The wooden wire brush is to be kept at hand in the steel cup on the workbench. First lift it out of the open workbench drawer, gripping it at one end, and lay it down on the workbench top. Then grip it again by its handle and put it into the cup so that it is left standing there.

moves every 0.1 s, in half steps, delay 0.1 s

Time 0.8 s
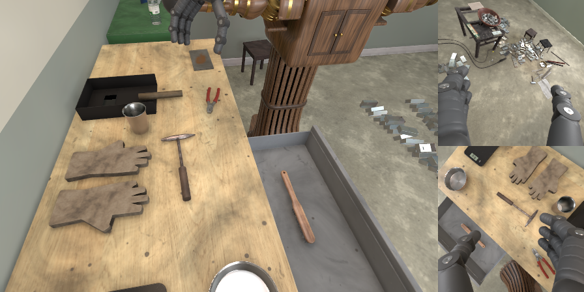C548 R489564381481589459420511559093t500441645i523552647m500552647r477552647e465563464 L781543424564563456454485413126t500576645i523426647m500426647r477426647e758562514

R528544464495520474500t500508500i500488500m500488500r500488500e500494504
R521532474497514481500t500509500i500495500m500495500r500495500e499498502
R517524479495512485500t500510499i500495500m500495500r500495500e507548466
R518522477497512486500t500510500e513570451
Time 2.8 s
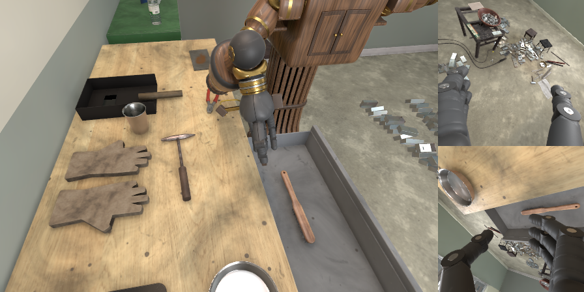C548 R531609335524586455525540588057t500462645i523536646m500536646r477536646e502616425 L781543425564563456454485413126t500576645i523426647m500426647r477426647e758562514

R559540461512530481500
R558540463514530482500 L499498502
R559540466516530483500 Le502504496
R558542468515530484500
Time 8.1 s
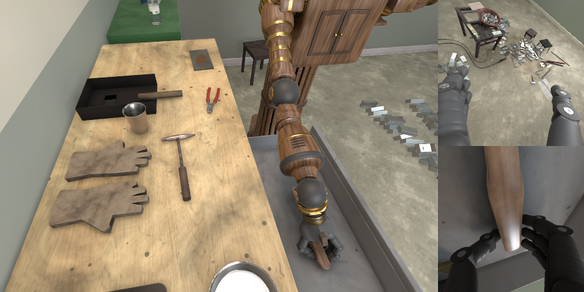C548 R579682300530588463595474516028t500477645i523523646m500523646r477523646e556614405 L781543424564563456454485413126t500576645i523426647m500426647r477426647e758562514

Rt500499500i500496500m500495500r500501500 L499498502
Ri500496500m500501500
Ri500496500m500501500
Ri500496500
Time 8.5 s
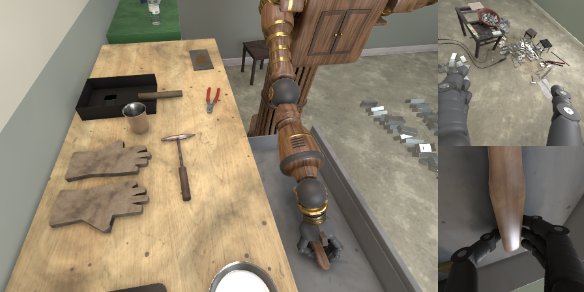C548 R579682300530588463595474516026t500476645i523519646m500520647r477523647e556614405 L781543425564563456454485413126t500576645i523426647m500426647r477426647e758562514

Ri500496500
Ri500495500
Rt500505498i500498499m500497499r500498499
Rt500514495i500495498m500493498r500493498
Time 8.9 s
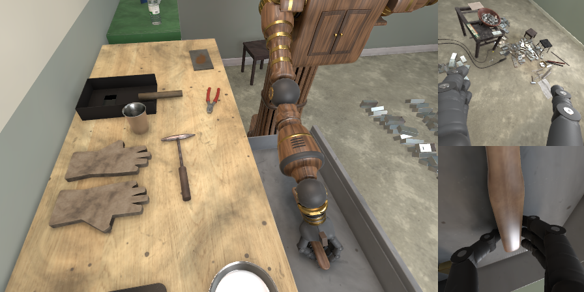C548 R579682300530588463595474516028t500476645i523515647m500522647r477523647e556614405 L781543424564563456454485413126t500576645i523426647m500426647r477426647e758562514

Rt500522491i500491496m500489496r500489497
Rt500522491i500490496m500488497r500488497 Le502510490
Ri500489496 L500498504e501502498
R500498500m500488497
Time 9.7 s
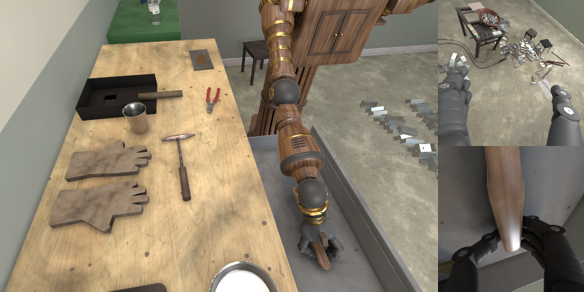C548 R579682299530588463595474516022t500479644i523514646m500519646r477521646e556614405 L781543424564563456454485412126t500576645i523426647m500426647r477426647e757558518

hold
Le509534473
hold
hold
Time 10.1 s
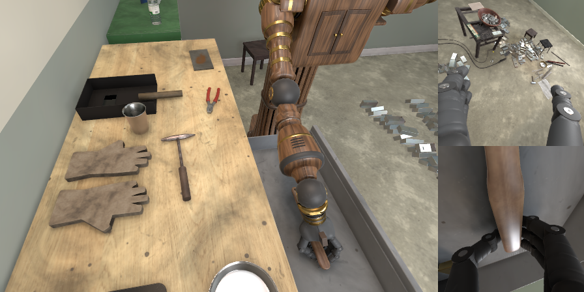C548 R579682300530588463595474516022t500479644i523514646m500519646r477521646e556615405 L781543425564563456454485413126t500576645i523426647m500426647r477426647e757561515

R496488500
R490474503499498497500
R483456506500496496500 L499498502
R476438512500496494500
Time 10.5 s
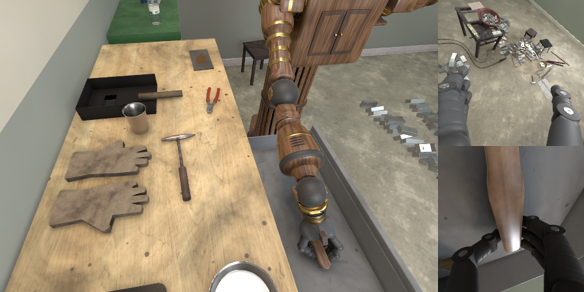C548 R578680300531588463595473516022t500479644i523514646m500519646r477521646e555616406 L781543425564563456454485413126t500576645i523426647m500426647r477426647e758562514

R474418522500496496500
R471412534501496498500
R469410544502496501500
R463412548501496503500
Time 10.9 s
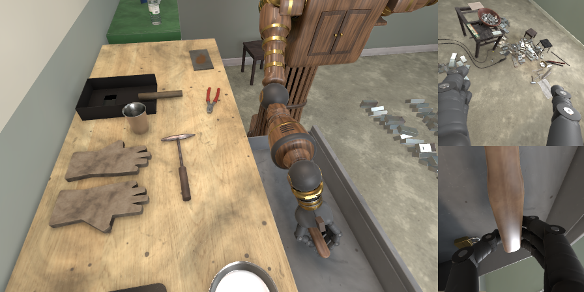C548 R572663304534587464594471519022t500479644i523514646m500519646r477521646e548623411 L781543425564563456454485413126t500576645i523426647m500426647r477426647e758562514

R455420551502498505500
R446428554502500505500
R436436556502500505500
R430446556502500505500 Le502518484
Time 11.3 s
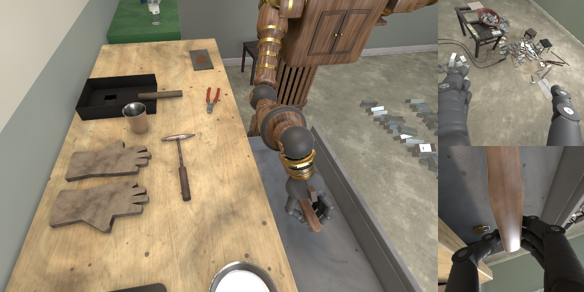C548 R562646315532588464594474520022t500479644i523514646m500519646r477521646e539627415 L781543424564563456454485413126t500576645i523426647m500426647r477426647e758562514

R424458555502502505500
R419470556503502503500 L501500498e499496502
R416478559503502503500
R413482560502502505500
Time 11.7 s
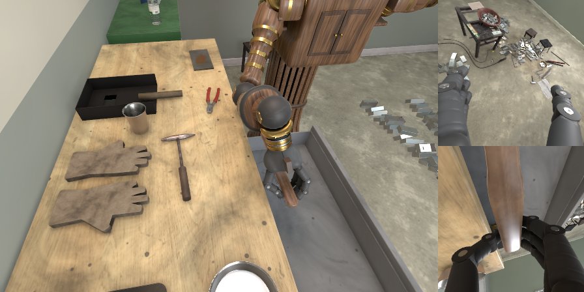C548 R546637327528589465596477519022t500479644i523514646m500519646r477521646e523628422 L781543424564563456454485413126t500576645i523426647m500426647r477426647e758564512

R411488561502502505500 Le500506494
R413492560502502505500 Le498490510
R425496552502502505500
R437498544502502505500
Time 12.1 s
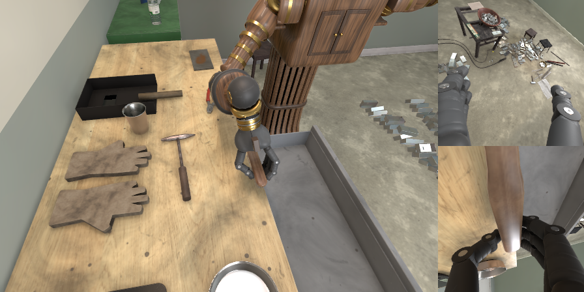C548 R527634341524591465597481517022t500479644i523514646m500519646r477521646e500624434 L781543424564563455454485413126t500576645i523426647m500426647r477426647e758563513

R457498532502502505500 L498498504
R473496519 L501500503
R488498508 Le499500502
R495500502 L500502494e495472524
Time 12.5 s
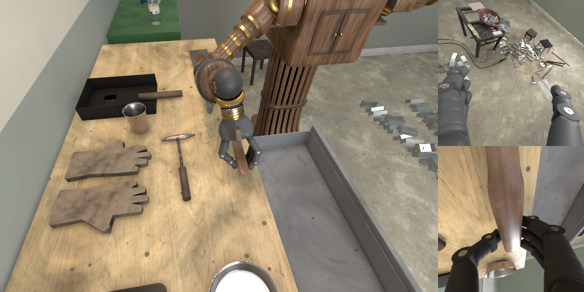C548 R518633348520592466597484516022t500479644i523514646m500519646r477521646e488618442 L781543426564563456454485412126t500576645i523426647m500426647r477426647e758563514

Le493468527
R497498501 Le495484511
Le500500500
L501500498e503508493
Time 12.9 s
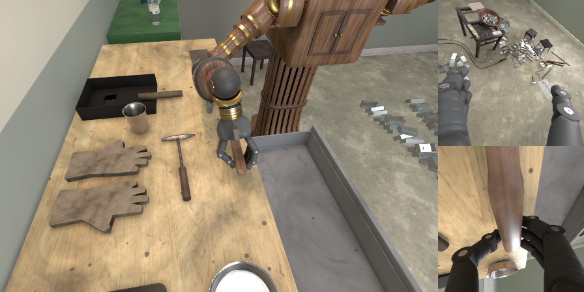C548 R517634348520592466598484515022t500479644i523514646m500519646r477521646e487617443 L781543425564563456454485412126t500576645i523426647m500426647r477426647e757558517

L500500500e503514486
R499500502 Le499498502
R500508500
R501518498498500499500
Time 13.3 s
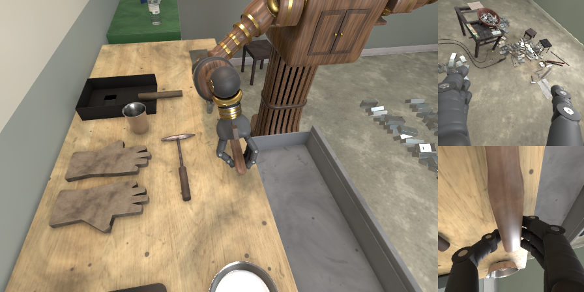C548 R516634348520592466598484515022t500479644i523514646m500519646r477521646e487617443 L781543424564563455454485413126t500576645i523426647m500426647r477426647e757559516

R503530499496500500500
R504536502494500500500
R501532503494500500500
R498526504
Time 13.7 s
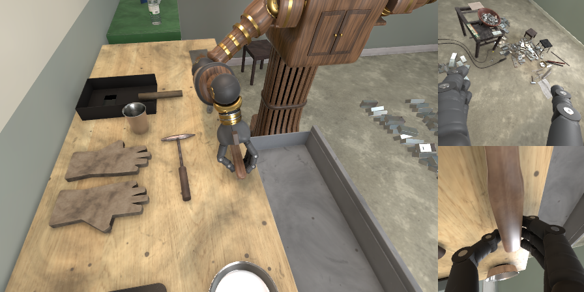C548 R517640348521591463597484516022t500479644i523514646m500519646r477521646e486619446 L781543424564563456454485413126t500576645i523426647m500426647r477426647e757559517

R498518504498500499500
R499510502t500515495i500491497m500491497r500491498
R500504500t500505498i500497499m500497499r500497499
Rt500499500i500501500m500501500r500501500
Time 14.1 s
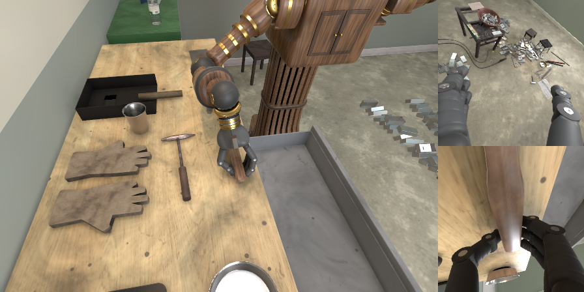C548 R517644348521590462597484516022t500479644i523514646m500519646r477521646e485620449 L781543424564563456454485413126t500576645i523426647m500426647r477426647e757558517

Rt500498500i500502500m500502500r500503500 L500500500
Rt500497500i500504500m500504500r500504500
Rt500496500i500504500m500505500r500505500
Rt500493500i500512500m500507500r500505500
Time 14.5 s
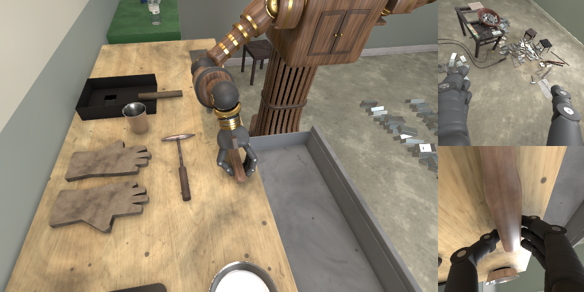C548 R517644348521590462597484516026t500477644i523516646m500520646r477523646e485620449 L781543424564563456454485413126t500576645i523426647m500426647r477426647e757559517

Rt500495500
Rm500504500
hold
hold
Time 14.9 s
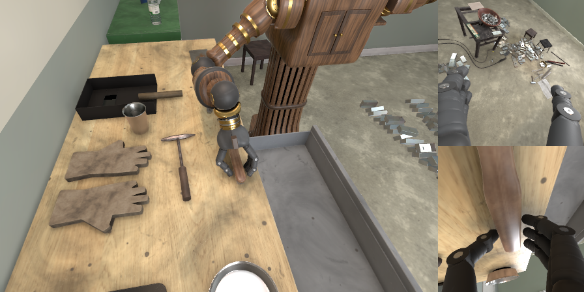C548 R517644348521590462597484516038t500471644i523527646m500527646r477528646e485620449 L781543424564563456454485413126t500576645i523426647m500426647r477426647e757559517

hold
hold
R498490504502500501500t500495500i500504500m500504500r500504500
R498480510505500504500
R496468526510500506500
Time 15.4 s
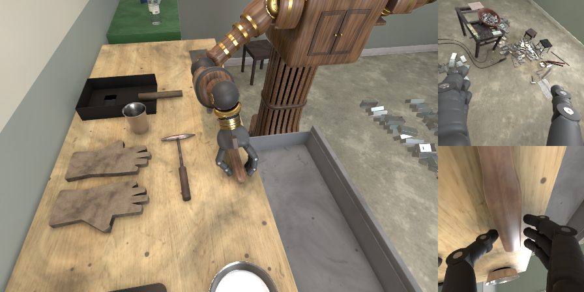C548 R517644348521590462597484516041t500470644i523529646m500529646r477529646e485619449 L781543424564563456454485413126t500576645i523426647m500426647r477426647e757559517

R491462548516500509500
R488458573520500510500 L500498504e498496504
R485464589523500514500 Le497490507
R485474595526498515500 Le495480513
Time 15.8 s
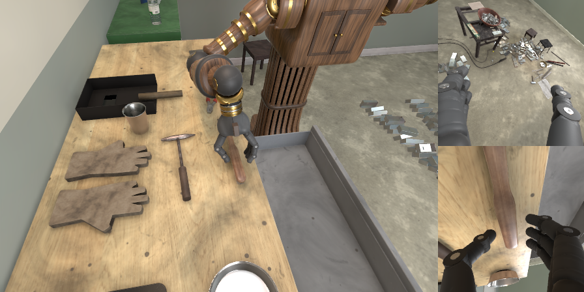C548 R516636358515595472598489515048t500466644i523532646m500532646r477532646e480613450 L781543425564563456454485413126t500576645i523426647m500426647r477426647e757559517

R485482595527498513500
R489486586525500512500
R493488575521500511500
R496492552517500507500
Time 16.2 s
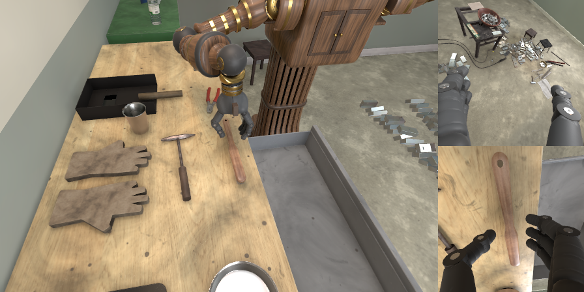C548 R512632378504599490599497514048t500466644i523532646m500532646r477532646e469594458 L781543424564563456454485413126t500576645i523426647m500426647r477426647e756557518

R498496532511500505500 L501500503
R501498513 Le501504498
hold
R497500501
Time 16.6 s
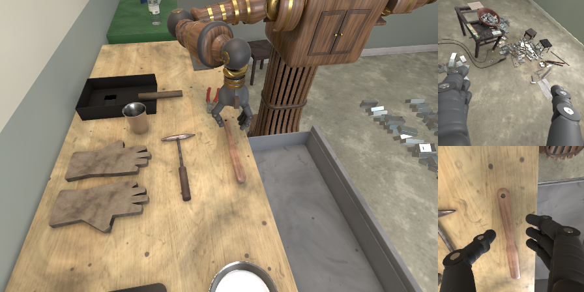C548 R512631386500600498599500514048t500466644i523532646m500532646r477532646e466583460 L781543424564563455454485413126t500576645i523426647m500426647r477426647e757559517

hold
hold
R498506495502498501500t500503500i500496500m500496500r500496500
R493514491502496501500t500504500i500495500m500495500
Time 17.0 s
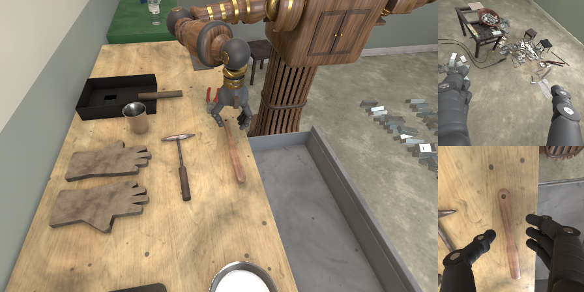C548 R512631387500600498599500514048t500466644i523532646m500532646r477532646e466581460 L781543425564563456454485413126t500576645i523426647m500426647r477426647e757559517

R493530491500494500500r500496500
R495540496500494500500t500504500i500495500m500495500r500496500
R498532499t500504500r500496500
R500518500500498500500t500504500
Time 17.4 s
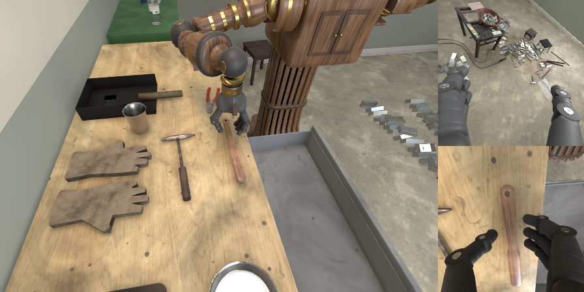C548 R510637385500600499598500518040t500469644i523527646m500527646r477528646e468592459 L781543424564563456454485413126t500576645i523426647m500426647r477426647e757559517

Rt500505500i500498500m500498500
Rt500502500i500500501m500499500
Rt500504499i500497500m500497500r500498500
Rt500500501i500501500m500501500r500500501
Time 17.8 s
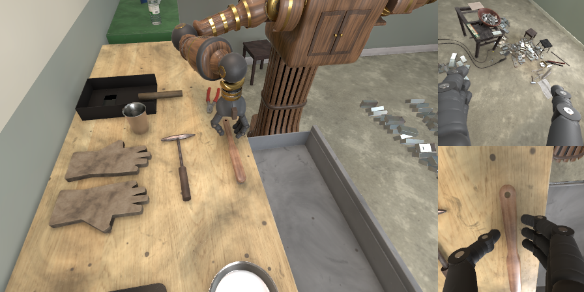C548 R510639385500600499598500518032t500474644i523524647m500524646r477525646e469594460 L781543424564563456454485413126t500576645i523426647m500426647r477426647e757559517

R502500501t500503501i500497500m500498501r500497501
R502506501500502500500t500502500i500498500m500499500r500499500
R501512498t500509498i500494499m500494499r500495499
Rt500503499i500498499m500498499r500497499
R500502500t500508498i500496499m500496499r500495499
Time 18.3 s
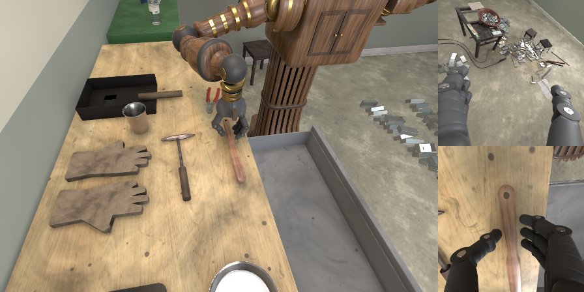C548 R511640385500600499598500518029t500476645i523522647m500523647r477523647e469596459 L781543425564563456454485413126t500576645i523426647m500426647r477426647e757559517

Rt500497501i500501500m500501500r500500501
Rt500502501i500497501m500497501r500496501
Rt500502502i500497501m500497501
Rt500503501r500495500
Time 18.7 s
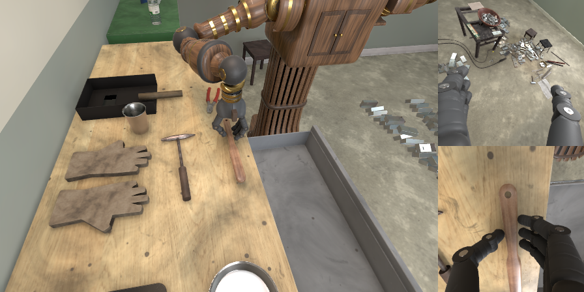C548 R511641385500600499598500518022t500480644i523520646m500520646r477520647e470597459 L781543425564563456454485413126t500576645i523426647m500426647r477426647e757559517

Rt500504500i500495500m500495500r500494500
Rt500499500i500500499m500494500r500497500
R499500502t500502499i500499499m500499499r500498499 L499498502
R501500498t500511496i500495498m500496498r500495498 L502500501e503510493
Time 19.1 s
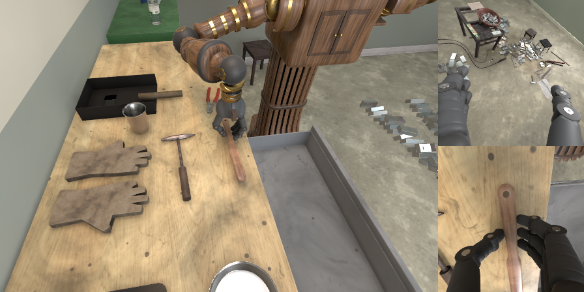C548 R510641385500600499598500517018t500481646i523517647m500516647r477516648e469597460 L781543424564563455454485413126t500576645i523426647m500426647r477426647e757559517

Rt500520491i500490497m500493496r500491496 Le504520484
Rt500525488i500487496m500488496r500488495
Rt500523489m500488496
Rr500488495
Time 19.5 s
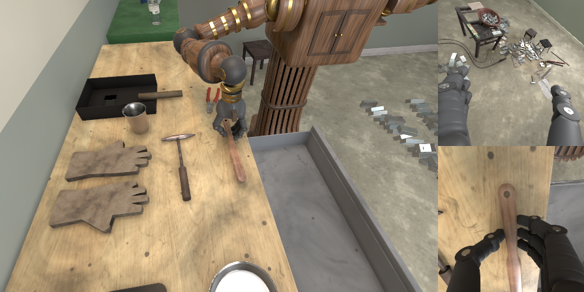C548 R511641385500600499598500518015t500483644i523516646m500516646r477515647e470598459 L781543424564563456454485413126t500576645i523426647m500426647r477426647e757560515

hold
Ri500487495
hold
hold
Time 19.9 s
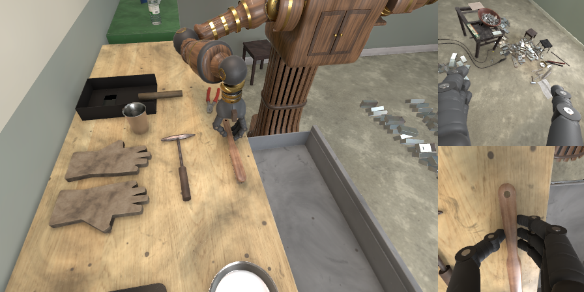C548 R510641385500600499598500518015t500483644i523516646m500516647r477515647e470598459 L781543425564563456454485412126t500576645i523426647m500426647r477426647e757560516

hold
hold
R498500506
hold
hold
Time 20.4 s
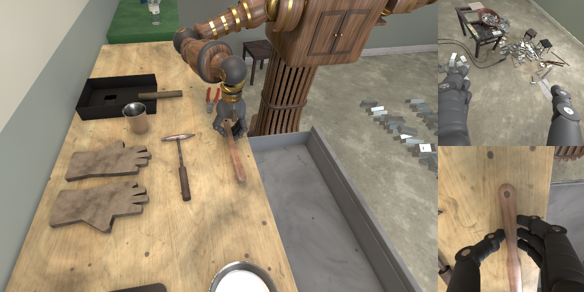C548 R511641385500600499598500518015t500483644i523516646m500516646r477515647e469596460 L781543424564563456454485413126t500576645i523426647m500426647r477426647e757560516

hold
L500498500
R499496502
R497488503500498500500 L498498504
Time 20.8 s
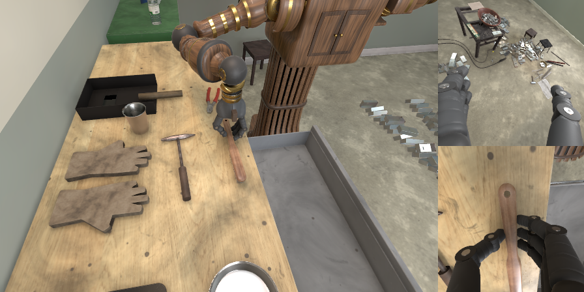C548 R511641385500600499598500518015t500483644i523516646m500516646r477515646e469595460 L781543424564563456454485412126t500576645i523426647m500426647r477426647e757558517

R492476503502496501500 L497498501
R483458504503490503500 L500502494
R473440508504484506500
R463434511508484507500e488356504
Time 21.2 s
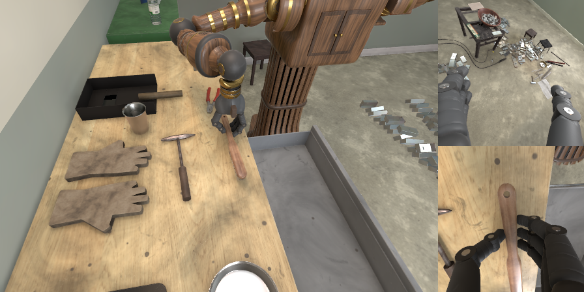C548 R508636386499600500598501522015t500483644i523516646m500516646r477515647e467586460 L781543424564563456454485413126t500576645i523426647m500426647r477426647e756556519

R461436510510484508500e497410501
R458442509511484509500e500476500 Le502506496
R451448510513484510500e501474503 Le504514491
R445452508515486510500
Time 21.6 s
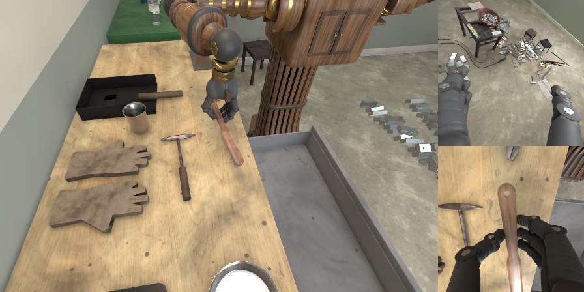C548 R500622388493600506594505534015t500483644i523516646m500516646r477515647e465567461 L781543425564563455454485413126t500576645i523426647m500426647r477426647e757557518

R441450508516486513500
R434442508520482515500 L503500503
R427440505524480516500
R422444501525480519500
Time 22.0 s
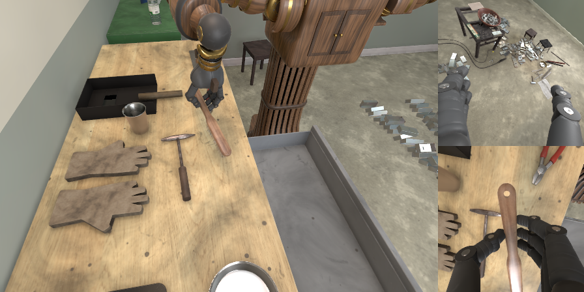C548 R486611390482597518589508546015t500483644i523516646m500516646r477515647e468548460 L781543424564563456454485413126t500576645i523426647m500426647r477426647e757559517

R422450496525482519500 L497498501
R426452490527482518500 L500500500e503510493
R430454487527480518500 L502500501e504518484
R432458486527482518500t500521491 Le504512491
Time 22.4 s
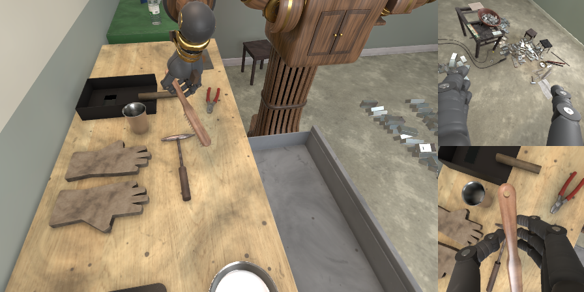C548 R469599390466588533580508559015t500483644i523516646m500516646r477515647e477530454 L781543425564563456454485413126t500576645i523426647m500426647r477426647e757559516

R432460488527482518500
R431460489527482518500
R431462489527484518500
R435464491529484518500
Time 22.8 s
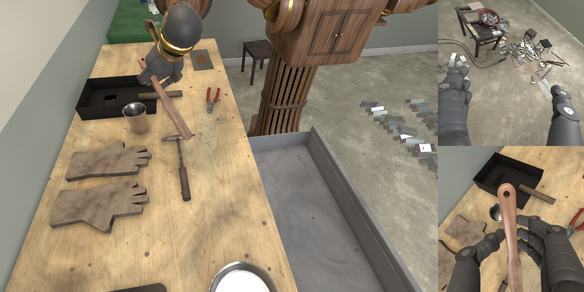C548 R454590387451575544570504571015t500483644i523516646m500516646r477515647e485525444 L781543424564563456454485413126t500576645i523426647m500426647r477426647e757561515

R438466494529484518500 Le495486511
R441468496529486518500
R442468498529486518500
R445470502529486518500 Le505520483
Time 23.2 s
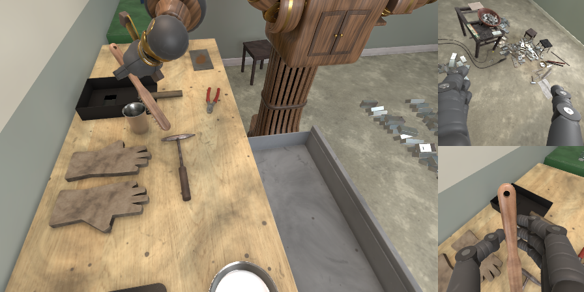C548 R441583385438559552563497578015t500483644i523516646m500516646r477515647e489526436 L781543424564563456454485413126t500576645i523426647m500426647r477426647e757559517

R449472507529490518500 L499498502e499496502
R452476511531492519500 Le494476519
R454480512531492519500
R461484512526494515500
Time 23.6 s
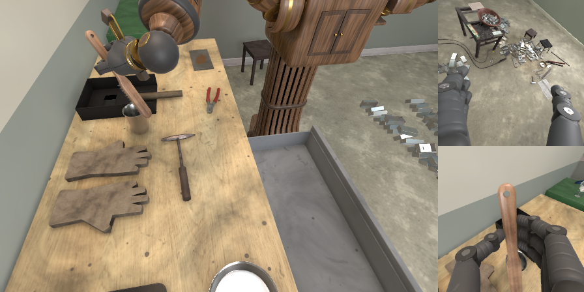C548 R428576386426534558557485581015t500483644i523516646m500516646r477515646e490530432 L781543425564563456454485412126t500576645i523426647m500426647r477426647e757558518

R471490512521496513500i500486495
R482492508513496510500
R491494505509496506500 L502500501
hold
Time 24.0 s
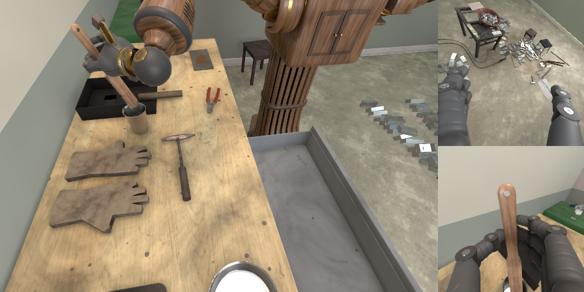C548 R421573388421517559556477580015t500483644i523516646m500516646r477515646e487534432 L781543424564563456454485413126t500576645i523426647m500426647r477426647e757558518

L500498506
R502500496500500500500
R504500495
hold
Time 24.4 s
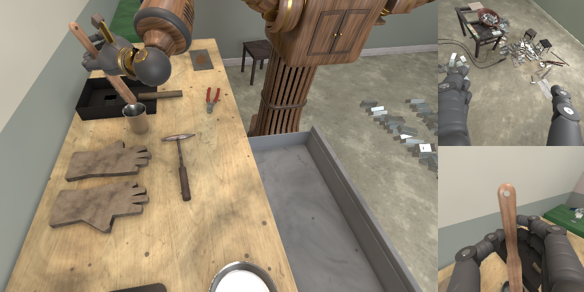C548 R421573389421516559555476580015t500483644i523516646m500516646r477515646e487534432 L781543425564563456454485413126t500576645i523426647m500426647r477426647e757558517

hold
R499504502499500502500 L498498504
R501514503500498504500
R508526501501498507500
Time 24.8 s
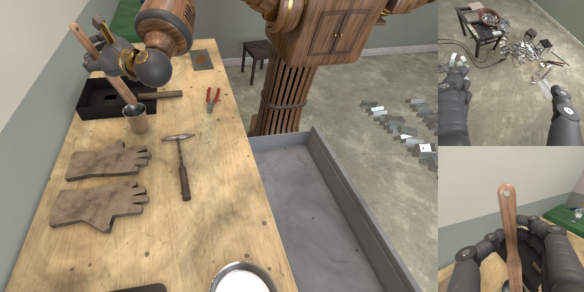C548 R421573388421516559555477580015t500483644i523516646m500516646r477515646e488534432 L781543424564563456454485413126t500576645i523426647m500426647r477426647e757559517

R513538499501496509500
R518546499499494513500
R522548500499494513500
R525550502501496513500
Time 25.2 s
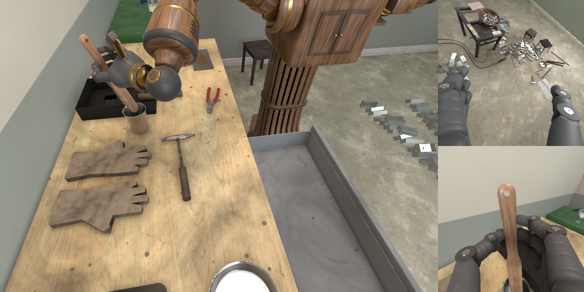C548 R424581388418509556554481582015t500483644i523516646m500516646r477515646e487537430 L781543424564563456454485413126t500576645i523426647m500426647r477426647e757559517

R525550502501496513500
R523550501499494513500
R522550500499494513500
R519544501500496511500
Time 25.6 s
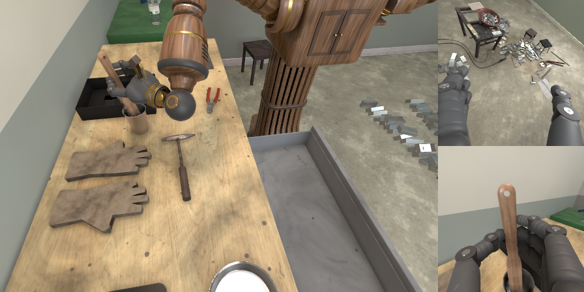C548 R429592388415500553552486584015t500483644i523516646m500516646r477515646e490541425 L781543424564563456454485413126t500576645i523426647m500426647r477426647e757559517

R516536502501498509500
R512524503500498504500i500486494
R508516501499498502500
R504510502499500502500
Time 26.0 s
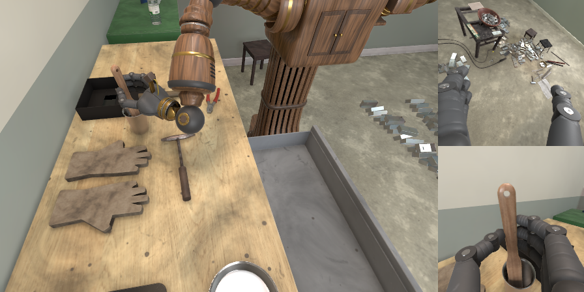C548 R433600388414494551551489585015t500483644i523516646m500516646r477515646e493544421 L781543424564563456454485413126t500576645i523426647m500426647r477426647e757559517

hold
R500500500
R500500500
hold
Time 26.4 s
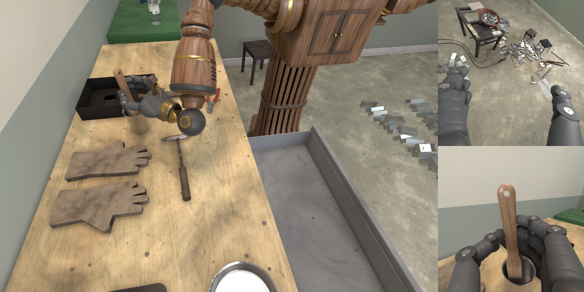C548 R433601388414494551551490585015t500483645i523516646m500515646r477515646e493545420 L781543424564563456454485413126t500576645i523426647m500426647r477426647e757559517

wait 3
R503498499
hold
hold
R500500500
hold
hold
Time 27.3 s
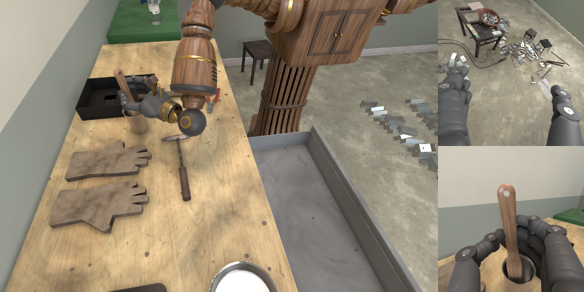C548 R433601388414494551551490585015t500483645i523516646m500515646r477515646e494545419 L781543424564563456454485413126t500576645i523426647m500426647r477426647e757559517

Rt500511496i500492497m500494498r500494498
Rt500501500i500499500m500499500r500499500
Rt500499500i500502500m500502500r500502500
Rt500498500i500503500m500503500r500503500
Rt500497500i500504500m500504500r500504500
